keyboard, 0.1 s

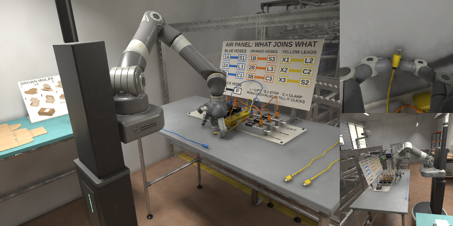R 197 518 1132, -1 100 2, -22 -2 98, 12, tips 0 -20 158, 30 125 156, 0 15 160, -30 125 157. Base. Camera 521, -3 32 95, 100 8 0

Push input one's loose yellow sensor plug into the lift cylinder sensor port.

> x3 thumb 0 -2 0 middle 0 4 1
